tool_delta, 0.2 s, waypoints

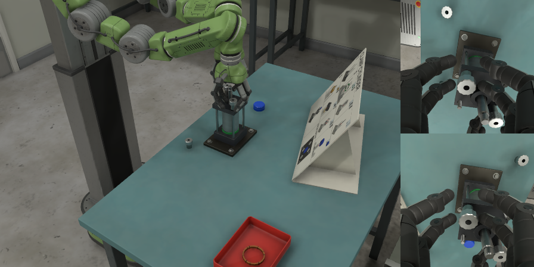R 58 747 1121, 0 100 0, -90 0 44, 29, tips 19 -23 146, 18 21 146, -18 23 146, -18 -23 147. L 59 745 1242, 0 100 -1, 90 -1 -44, 28, tips 18 23 146, 18 -21 146, -18 -23 146, -18 23 146. Base. Camera 935, -3 61 79, 100 5 0

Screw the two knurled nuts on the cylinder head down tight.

R497491499500500443506t500498500i500503500m500502500r500497500 L499493500500500444505t500502500i500497500m500497500r500503500 B500500500
